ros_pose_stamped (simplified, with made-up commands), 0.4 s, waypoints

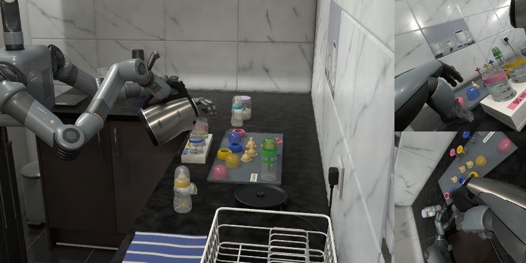R 562 165 301, 6 99 -11, 61 -12 -78, 0, tips 38 73 97, 23 39 103, 6 35 70, -13 34 64. L 692 427 86, 50 -50 -71, -67 29 -68, 68, tips 16 -4 123, 27 -88 125, 6 -89 125, -13 -40 67. Base. Camera 837 -1664 727, -8 94 -32, 100 8 -1
right_pose: {position: {x: 0.5616, y: 0.1650, z: 0.3007}, orientation: {x: -0.711, y: -0.222, z: -0.238, w: 0.624}}
right_gripper: {position: 0.0000}
right_thumb: {thumb_x: 0.0385, thumb_y: 0.0730, thumb_z: 0.0966}
right_index: {index_x: 0.0233, index_y: 0.0390, index_z: 0.1033}
right_middle: {middle_x: 0.0056, middle_y: 0.0350, middle_z: 0.0703}
right_ring: {ring_x: -0.0126, ring_y: 0.0338, ring_z: 0.0638}
left_pose: {position: {x: 0.6920, y: 0.4268, z: 0.0863}, orientation: {x: -0.466, y: 0.798, z: -0.369, w: 0.099}}
left_gripper: {position: 0.0681}
left_thumb: {thumb_x: 0.0164, thumb_y: -0.0042, thumb_z: 0.1235}
left_index: {index_x: 0.0274, index_y: -0.0884, index_z: 0.1247}
left_middle: {middle_x: 0.0056, middle_y: -0.0891, middle_z: 0.1246}
left_ring: {ring_x: -0.0131, ring_y: -0.0403, ring_z: 0.0667}
base: {forward: 0.0000, left: 0.0000, turn_left: 0.000}

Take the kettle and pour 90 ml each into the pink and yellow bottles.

right_pose: {position: {x: 0.5601, y: 0.1645, z: 0.3026}, orientation: {x: -0.716, y: -0.223, z: -0.235, w: 0.618}}
right_thumb: {thumb_x: 0.0354, thumb_y: 0.0836, thumb_z: 0.0842}
right_index: {index_x: 0.0224, index_y: 0.0320, index_z: 0.0984}
right_middle: {middle_x: 0.0056, middle_y: 0.0365, middle_z: 0.0680}
right_ring: {ring_x: -0.0126, ring_y: 0.0352, ring_z: 0.0578}
left_pose: {position: {x: 0.6910, y: 0.4266, z: 0.0872}, orientation: {x: -0.466, y: 0.798, z: -0.369, w: 0.100}}
left_gripper: {position: 0.0682}
left_thumb: {thumb_x: 0.0165, thumb_y: -0.0043, thumb_z: 0.1235}
left_index: {index_x: 0.0276, index_y: -0.0885, index_z: 0.1247}
left_middle: {middle_x: 0.0056, middle_y: -0.0892, middle_z: 0.1246}
left_ring: {ring_x: -0.0132, ring_y: -0.0402, ring_z: 0.0660}
